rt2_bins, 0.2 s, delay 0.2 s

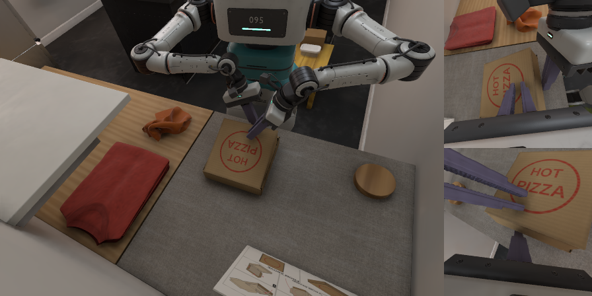R 373 52 69, 19 41 -89, 9 -91 -40, 0. L 451 52 124, 10 -52 -85, -99 3 -14, 15. Base. Camera 955 175 770, -53 -26 -81, -29 95 -11

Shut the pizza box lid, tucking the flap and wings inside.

0 131 128 129 128 128 128 255 128 128 128 128 128 128 223 128 128 128
